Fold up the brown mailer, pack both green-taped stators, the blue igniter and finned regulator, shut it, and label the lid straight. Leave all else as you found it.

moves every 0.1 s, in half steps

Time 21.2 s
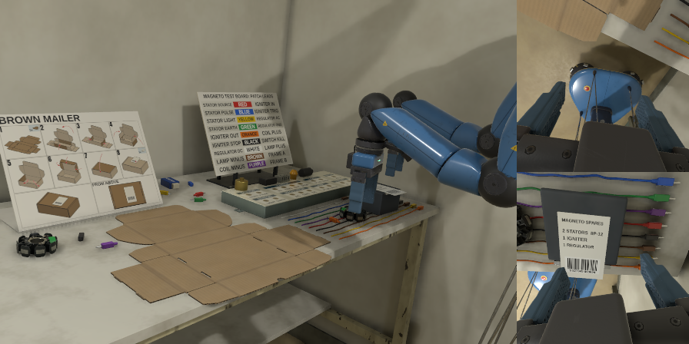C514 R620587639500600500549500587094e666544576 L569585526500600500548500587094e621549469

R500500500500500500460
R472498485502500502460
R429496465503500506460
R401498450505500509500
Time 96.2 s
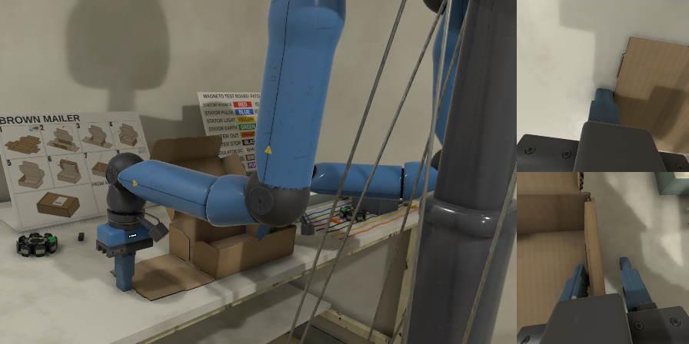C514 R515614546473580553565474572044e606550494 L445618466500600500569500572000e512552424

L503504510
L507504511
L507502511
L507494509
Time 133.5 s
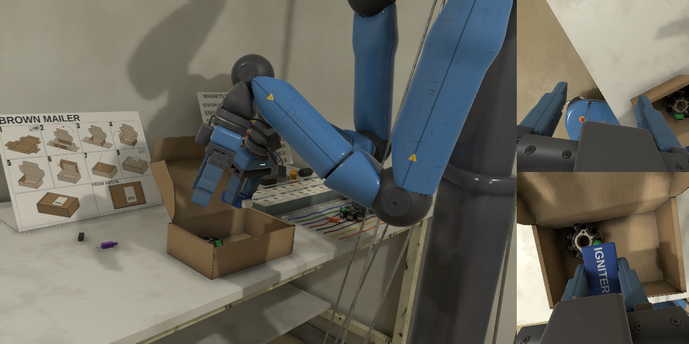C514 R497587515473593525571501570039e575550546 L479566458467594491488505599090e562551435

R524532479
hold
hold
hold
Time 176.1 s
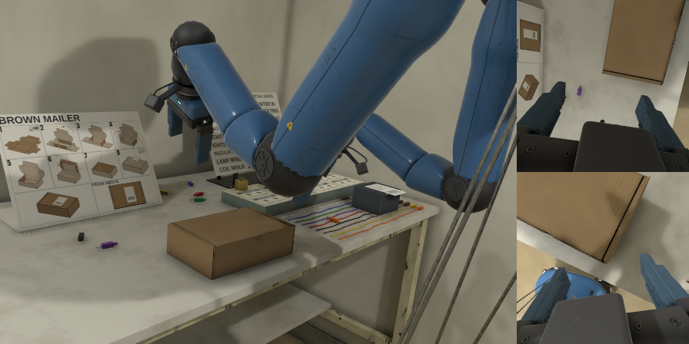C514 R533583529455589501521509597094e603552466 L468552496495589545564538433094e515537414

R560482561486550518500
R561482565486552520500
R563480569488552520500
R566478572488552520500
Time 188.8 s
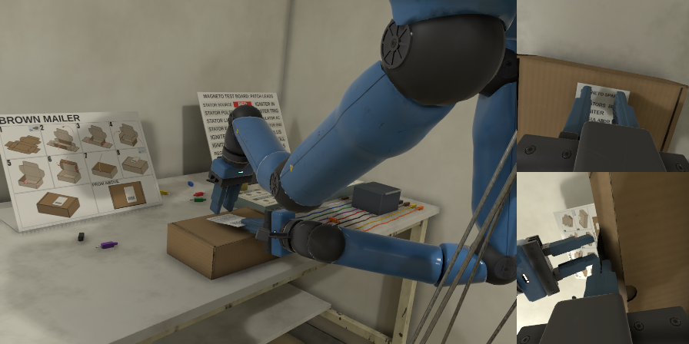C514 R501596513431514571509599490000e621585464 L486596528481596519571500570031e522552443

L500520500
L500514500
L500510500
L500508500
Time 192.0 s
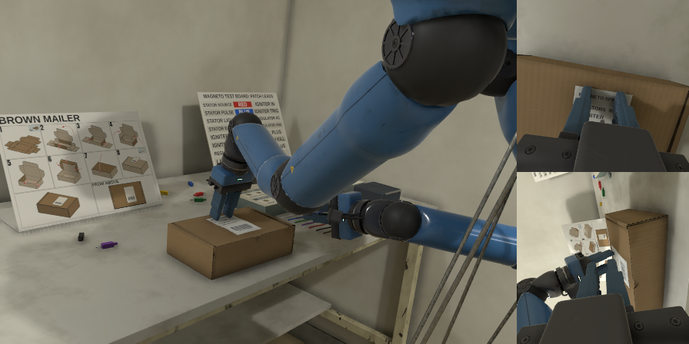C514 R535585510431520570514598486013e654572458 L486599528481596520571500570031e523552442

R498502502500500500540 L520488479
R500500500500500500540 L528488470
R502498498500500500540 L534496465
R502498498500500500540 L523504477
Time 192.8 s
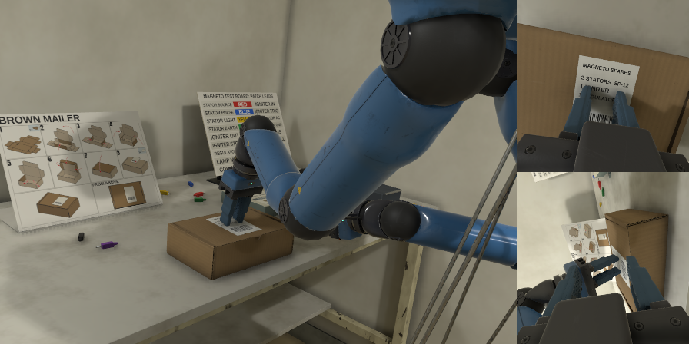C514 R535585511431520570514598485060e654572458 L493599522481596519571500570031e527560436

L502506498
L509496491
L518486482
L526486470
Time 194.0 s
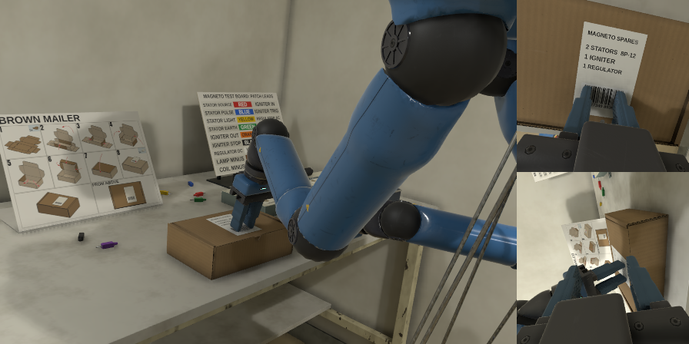C514 R535585510431520570514598486060e654572458 L499599515481596520571500570031e531567430

hold
L493470493505500505529
L486432482512500513500
L471420463516500514500
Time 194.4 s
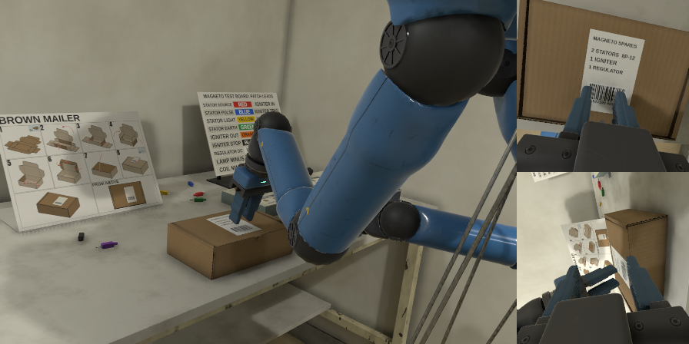C514 R535585511431521570514598485060e654572458 L498592513476594524571500570031e531568428

L459430447514500514500
L452436440514500514500
R500500500 L450436440514500514500
L450436442514500514500
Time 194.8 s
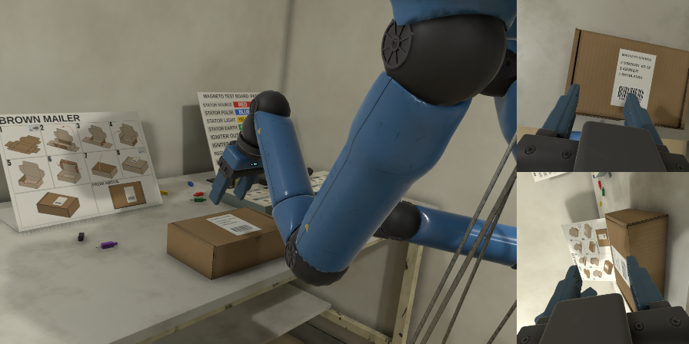C514 R535585510431520570514598485060e654572458 L488577501467588534572500570060e529573420

L455442445514500514500
L471464465
hold
hold
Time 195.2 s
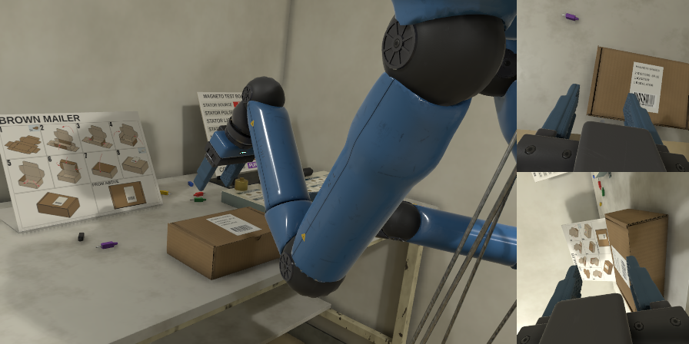C514 R535585510431520570514598485060e654572458 L482569493462583540572500570060e528575416

L500500502
hold
hold
hold
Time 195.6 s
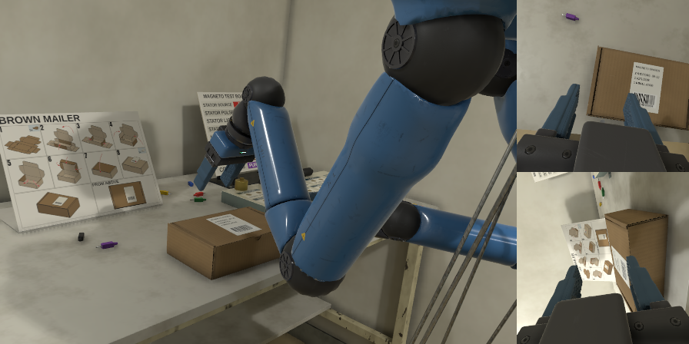C514 R535585511431520570514598485060e654572458 L482569493461583540572500570060e528575416

hold
hold
hold
hold
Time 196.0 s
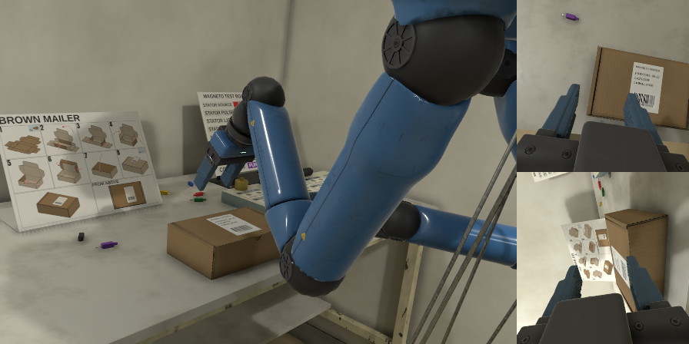C514 R535585511431521570514598485060e654572458 L482569493461583539572500570060e528575416

hold
hold
hold
hold
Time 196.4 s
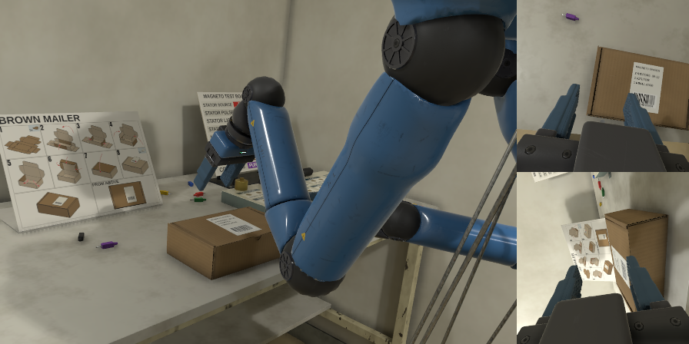C514 R535585511431520570514598485060e654572458 L482569493461583540572500570060e528575416

done
